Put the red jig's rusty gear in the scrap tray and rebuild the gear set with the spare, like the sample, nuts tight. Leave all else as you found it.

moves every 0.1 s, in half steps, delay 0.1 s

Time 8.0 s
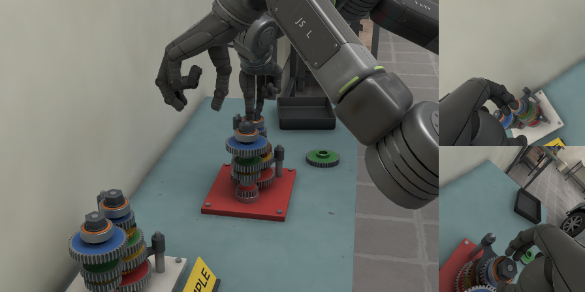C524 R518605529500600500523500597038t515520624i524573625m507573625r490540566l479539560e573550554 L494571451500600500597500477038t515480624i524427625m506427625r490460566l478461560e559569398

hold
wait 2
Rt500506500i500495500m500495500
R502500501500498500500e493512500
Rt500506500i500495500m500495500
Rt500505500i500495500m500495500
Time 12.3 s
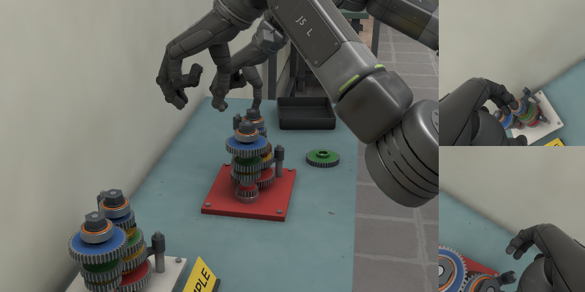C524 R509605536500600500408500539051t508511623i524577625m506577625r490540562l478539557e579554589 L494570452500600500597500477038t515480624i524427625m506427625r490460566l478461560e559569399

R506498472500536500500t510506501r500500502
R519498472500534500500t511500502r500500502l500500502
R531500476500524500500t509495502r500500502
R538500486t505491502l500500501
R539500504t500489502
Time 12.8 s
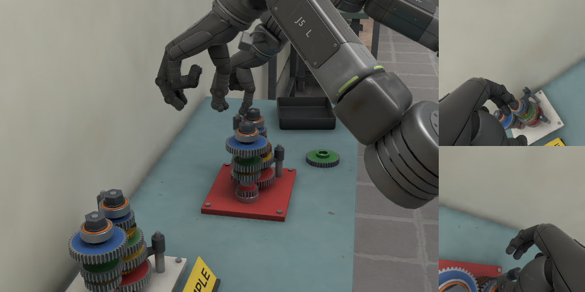C524 R510604531500600500420500560036t520526623i524577625m506577625r490540565l478539559e576552581 L494571451500600500597500477038t515480624i524427625m506427625r490460566l478461560e559569398

R536500522t496490501
R522498534t493494500
R507498538t492498500
R489498534t491502499
R477498528t492507499
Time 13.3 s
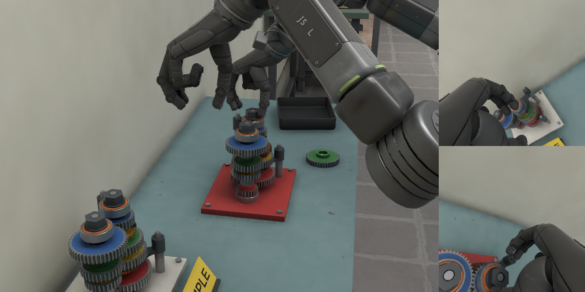C524 R516605534500600500421500561053t521508625i524577625m506577625r490540566l479539560e579551587 L494570451500600500597500477038t515480624i524427625m506427625r490460566l478461560e559569399

R468498513t495511499
R466498499t499513500
R473498480t503513500
R485498466t507510500
R503498462t509504500
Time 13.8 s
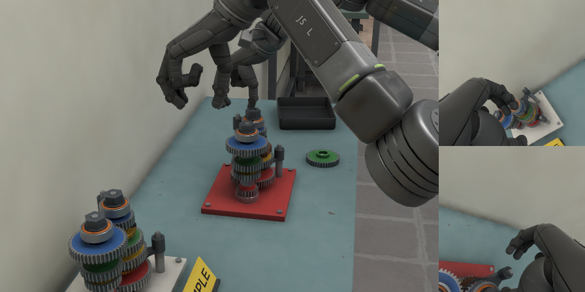C524 R509605537500600500421500561043t507519623i524577625m506577625r490540566l479539560e577552585 L494570452500600500597500477038t515480624i524427625m506427625r490460566l478461560e559569399

R518498466t509498501
R532498477t507493502
R540500490t504488502
R540500510t499485502
R534500525t494483502
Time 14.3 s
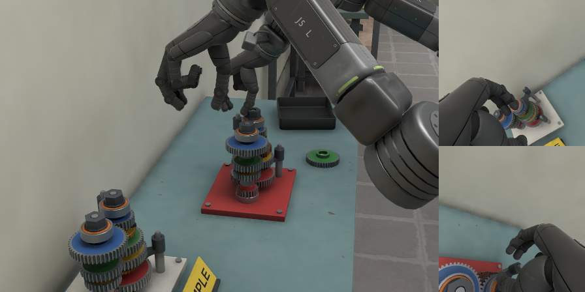C524 R512604530499600500421500561032t523530623i524577625m506577625r490540566l479539560e577551582 L494571451500600500597500477038t515480624i524427625m506427625r490460566l478461560e559569398

R519500539t491485502
R501500543t490493501
R482500534t489501500
R470500520t491507499
R466498505t494510499
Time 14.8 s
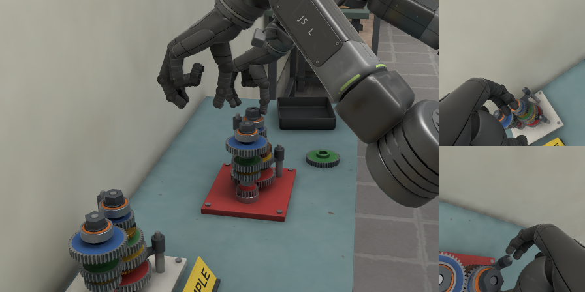C524 R515604537500600500421500561057t516505625i524577625m506577625r490540566l479539560e579551588 L495570452500600500597500477038t515480624i524427625m506427625r490460566l478461560e559569399

R468498489t499512499
R480496473t504512500
R492496464t509510501
R510498463t511504501
R525500466t512497502
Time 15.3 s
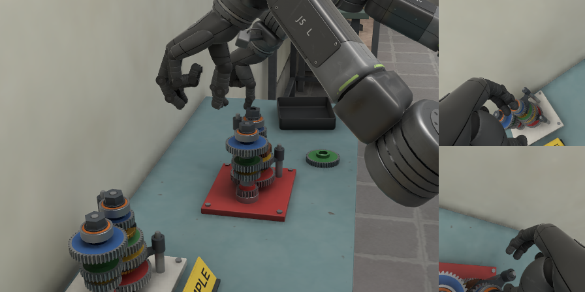C524 R508604535500600500421500561038t506524623i524577625m506577625r490540566l479539560e576552583 L494570452500600500597500477038t515480624i524427625m506427625r490460566l478461560e559569399

R537500480t510491502
R542502497t506485503
R538500516t499481502e513488520
R529502532t493481502
R510500540t489486501
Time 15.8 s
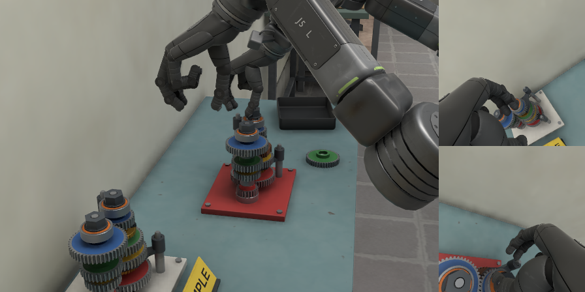C524 R514604531500600500421500561039t527523624i524577625m506577625r490540566l479539560e578550583 L494571451500600500597500478038t515480624i524427625m506427625r490460566l478461560e559569398

R493500540t488495500
R476498529t490502500
R466498515t493508499
R466498495t496511500
R473498480t502514500
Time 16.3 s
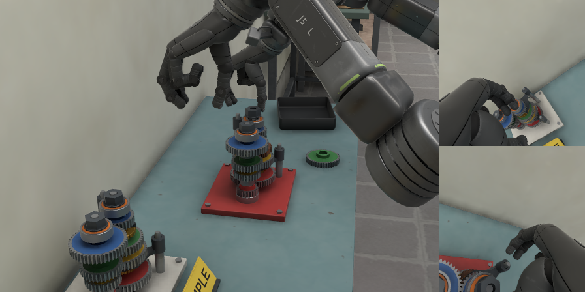C524 R512604538500600500421500561056t508506624i524577625m506577625r490540566l479539560e578551586 L494570452500600500597500477038t515480624i524427625m506427625r490460566l478461560e559569399

R484498468t507513500
R499498462t512510501
R517500463t514502501
R534500471t512495502
R553500479t509489502
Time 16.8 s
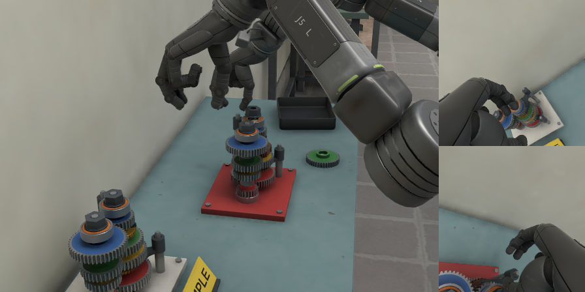C524 R509603533500600500421500561032t512530622i524577625m506577625r490540566l479539560e576551581 L494571452500600500597500477038t515480624i524427625m506427625r490460566l478461560e559569399

R561500488t502484503
R546500499t496483502
R520498503t494487501
Rt495497500
R500500500t495502500
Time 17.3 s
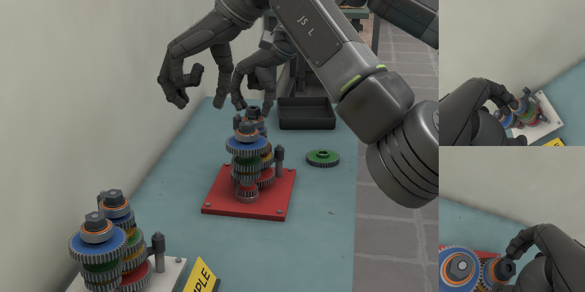C524 R519603529500600500421500561047t520515625i524577625m506577625r490540566l479539560e578549583 L495570451500600500597500477038t515480624i524427625m506427625r490460566l478461560e559569399

hold
hold
R495496524t500502500
R487496545500502500500t500501500
R480498547
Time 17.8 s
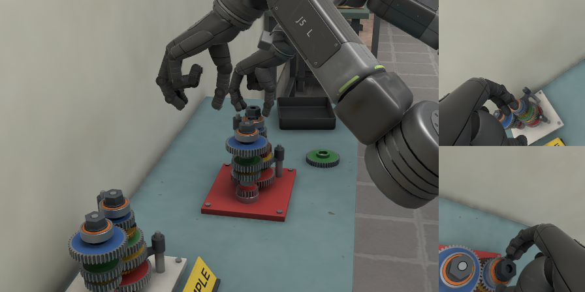C524 R518603530500600500421500561045t515516625i524577625m506577625r490540566l479539560e578549584 L494570451500600500597500477038t515480624i524427625m506427625r490460566l478461560e559569399

R478498536
R473498520t501505499
R468498506t503508499
R470498490t505508499
R476498475t507507500
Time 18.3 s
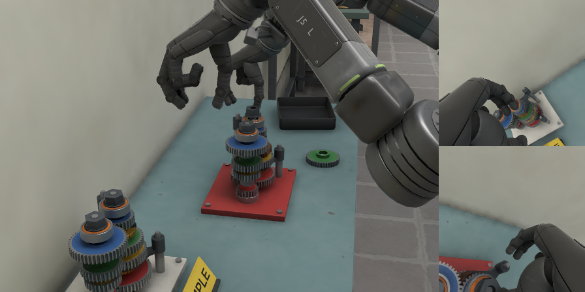C524 R511603538501600500421500562046t510516624i524577625m506577625r490540566l479539560e578552586 L494570452500600500597500477038t515480624i524427625m506427625r490460566l478461560e559569399

R492498467t507502500
R506498465t504498501
R522498471t502495501
R533498479t499494501
R547498490t497493501
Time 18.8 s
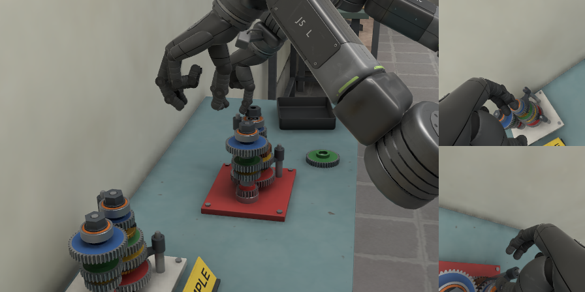C524 R510603531500600500421500562039t520523624i524577625m506577625r490540566l479539560e576551581 L494571451500600500597500477038t515480624i524427625m506427625r490460566l478461560e559569398

R555498496t495494501
R540498500
R518498499t497499500
Rt499501499
hold
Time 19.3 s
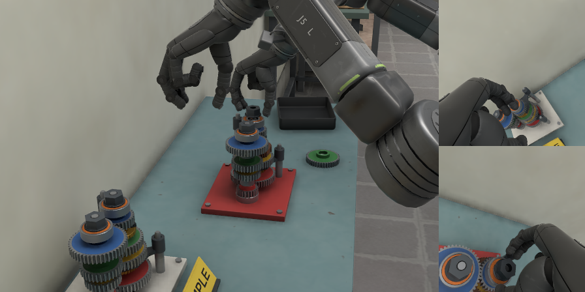C524 R519603530500600500421500562046t516516625i524577625m506577625r490540566l479539560e578550583 L494570452500600500597500477038t515480624i524427625m506427625r490460566l478461560e559569399

Rt500501500
hold
R503498502500506500500t500502500i500498500m500498500
R502498501500534500500t500505500i500496500m500495500
R502498501500560500500i500496500
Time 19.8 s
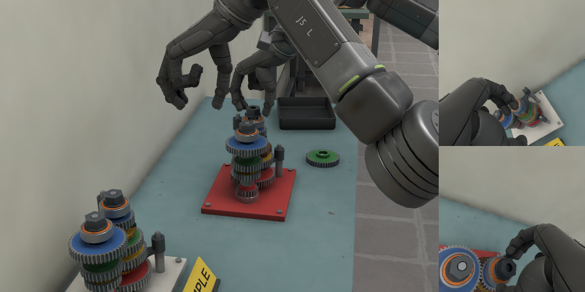C524 R519604529500600500424500565043t515518624i524576625m506576625r490540566l479539560e578550582 L494570451500600500597500477038t515480624i524427625m506427625r490460566l478461560e559569399

R503500500500550500500t500504500i500496500m500496500
R502500501499522502500t500504500i500496500m500496500
R502500504i500496500m500496500
Rt500504500i500496500m500496500
Rt500504500i500496500m500496500
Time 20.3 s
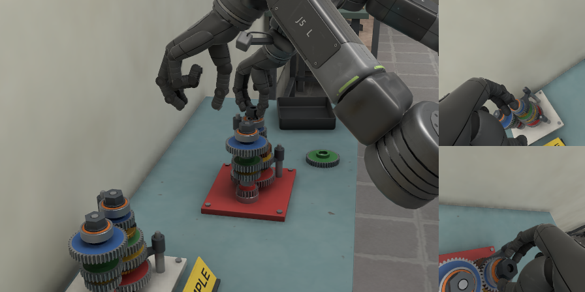C524 R518604529500600499444500583030t515524624i524569625m506569625r490540566l479539560e575550575 L494570451500600500597500477038t515480624i524427625m506427625r490460566l478461560e559569399

Rt499504500i500496500m500496500
Rt499504500i500496500m500496500
Rt500499500i500496500m500501500
Rt501503499i500499500m500499499
Rt501508498i499498499m500496498r500500498l500500498 L504498505
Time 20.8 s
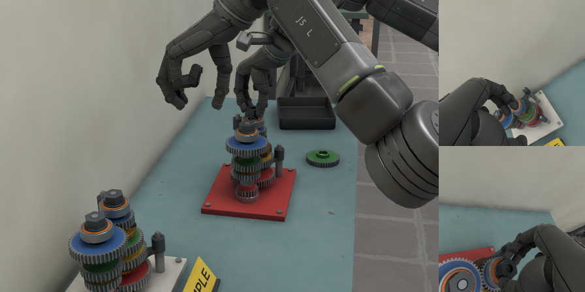C524 R518604529500600500444500583025t515526624i524565625m506566625r490540566l479539560e575550575 L494570451500600500597500477038t515480624i524427625m506427625r490460566l478461560e559569399

Rt501514497i499496499m500494498r500500497l501500497 L509500522500504500500
R503498500500494500500t501513497 L517504545500510500500
R502496501500458500500i499494498m499494498r500500497l501501497 L525508574500518500500
R502494501500416500500m499493498r500500497 L531512593500522500500e480500523
R503494502500392500500l500500498 L535514603500524500500e479496532
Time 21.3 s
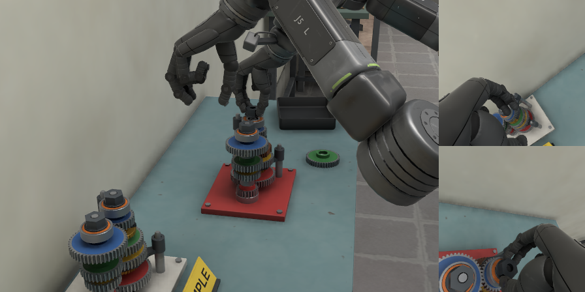C524 R518604529500600500430500571022t515528624i523566625m506566625r490540562l479540556e576550578 L497572461500600500595500469038t515480624i524427625m506427625r490460566l478461560e557569401

R505490504499394502500m500493498r500500497l500500498 L537514605500524500500e478498533
R505472506499430502500 L537514605500526500500e473496542
R504456515r500501497l500501498 L535514603500526500500
R509472549 L535514603500526500500
R514504585500502500500 L536518602500524500500
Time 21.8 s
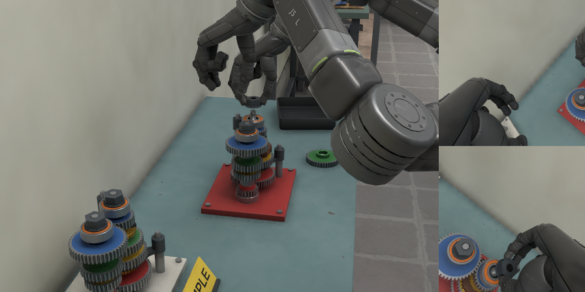C524 R519598531500600500402500519022t515528624i523566625m506565625r491541558l479540553e583551595 L506576487500600500586500449038t515480624i524427625m506427625r490460566l478461560e552568410

R516530609500504500500m500494498r499501498l500501498 L535524603502526501500
R516542612e550530580 L533536599502526501500
R515556604500504500500 L527560578500520500500e481522536
R515568594r500502499 L519580554500512500500
R513580577 L511586528
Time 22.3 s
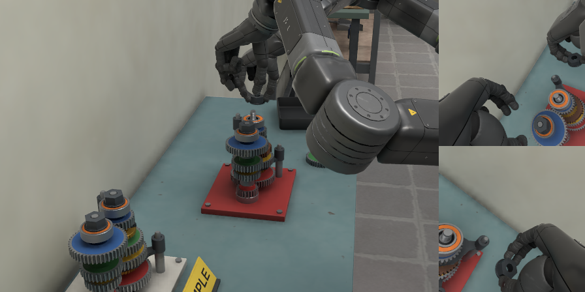C524 R522608557500600500402500521022t515528624i523566625m506565625r490542556l478542551e594557614 L514587510500600499574500433038t515480624i524427625m506427625r490460566l478461560e545571423

R512592564501502498500 L507582510
R508602546 L503568500
R506608532 L502552497
R504600515 L501528498
R504586505e490536500
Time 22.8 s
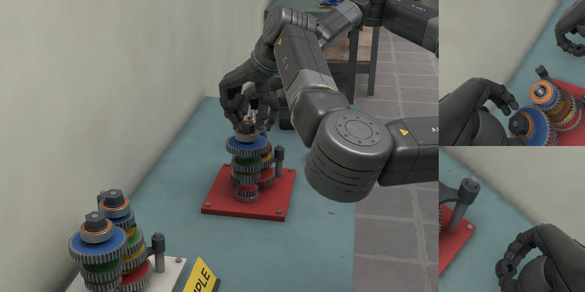C524 R524633570501600500402501522022t515528624i523566625m506565625r490543556l478542551e600571624 L515605513500600500574500432038t515480624i524427625m506427625r490460566l478461560e544580422

R503568500
R501552498
R501530498
hold
hold
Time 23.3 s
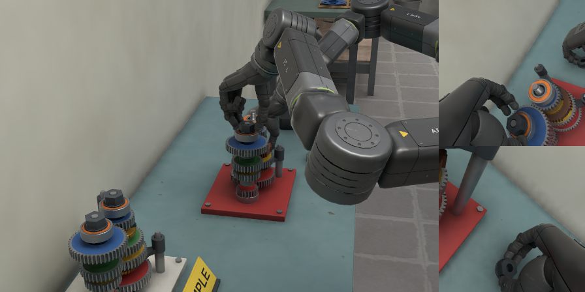C524 R524647570500600500402500522022t515528624i523565625m506565625r490543556l478542551e598578624 L515605513500600500574500432038t515480624i524427625m506427625r490460566l478461560e544581422

hold
Rt499512497i500494499
L501498498
R500498497 L501498496
hold
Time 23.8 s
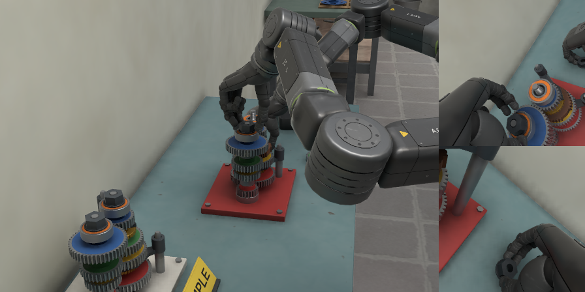C524 R524647570500600500403500522022t514528624i524565625m506565625r490543556l478542551e598578624 L515605513500600500574500432038t515480624i524427625m506427625r490460566l478461560e544581422

hold
hold
Rt502509498i499496499m500495498 L501500498t500497500i500503500m500503500
R501496498t501503500i500499500m500498500 L501502498t500495500i500505500m500505500
Rt500499500i500501500m500501500 Lt500495500i500505500
Ri500501500m500502500 Lt500495500i500505500m500505500
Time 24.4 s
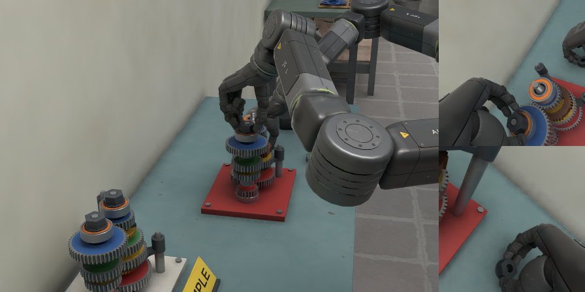C524 R524647570500600500403500522024t514527625i524565625m506566626r490543556l478542551e598578624 L514606512500600500574500432030t515476624i524431625m506431625r490460566l478461560e544581421

Rt500499500i500502500m500502500 Lt500496500i500505500m500505500
Rt500498500i500503500m500503500 Lt500496500i500505500m500505500
Rt500494500i500506500m500505500r500499501l500499501 Lt500495500i500501500m501500500
R503492500t501489500i500511500m500511500r500499502l501497503 Lt500493498i499504499m500504498r500500499l501500499
R503472500t501487500i500513500m500513500r500498506l500498505 Lt502479493i498510496m500510495r500500497l501500498
